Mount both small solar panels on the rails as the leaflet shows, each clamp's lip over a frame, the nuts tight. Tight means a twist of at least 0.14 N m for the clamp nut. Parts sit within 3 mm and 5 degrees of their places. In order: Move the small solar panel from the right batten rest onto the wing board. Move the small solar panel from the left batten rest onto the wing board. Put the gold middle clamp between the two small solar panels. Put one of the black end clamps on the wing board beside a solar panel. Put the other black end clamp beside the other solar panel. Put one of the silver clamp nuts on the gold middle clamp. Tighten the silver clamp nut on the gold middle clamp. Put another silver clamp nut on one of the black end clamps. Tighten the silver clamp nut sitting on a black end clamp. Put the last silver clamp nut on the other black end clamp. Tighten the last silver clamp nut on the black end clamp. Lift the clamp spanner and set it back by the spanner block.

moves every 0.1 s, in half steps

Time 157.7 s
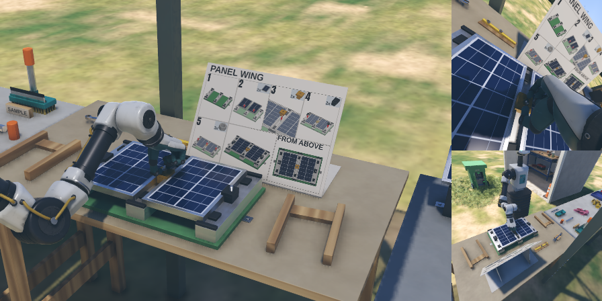C528 R462685567501600498550501587009t517530607i518564608m507543573r490540563l479539559e404669489

R498494502504382503500r500500502
R500496500504388503500r500500502l500500501
R498496500504392503500t500502500i500498500r500501502
R498496500504420501500t500505500i500495501
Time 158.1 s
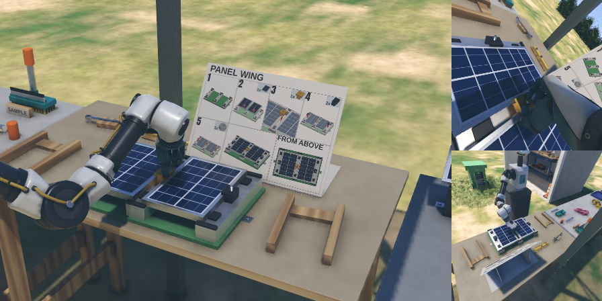C528 R462685567500600499478501597007t517531607i518563608m507544574r490540565l478539560e415659488

R498496502504458501500
Ri501495500
R496498497i500500499
Rt500498499i500498499
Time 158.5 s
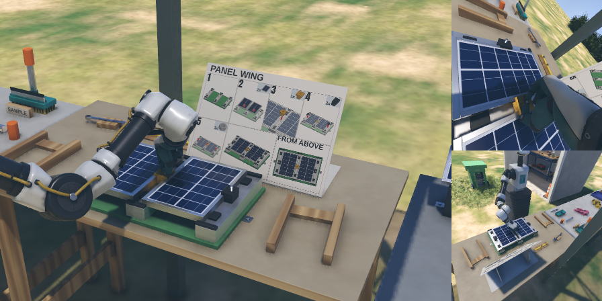C528 R462685567500600500468500595003t517535607i518561608m507544574r490540566l478539560e417656491

Rt501501498i501495498m500500498r500500498l501500498
R498496498498530500500t501504497i502492497m500500497r500500497l501500497
R498498498498572500500i502492496m500500497
R497498495500604500500t500505498i501492496m500500497r500500497l501500497
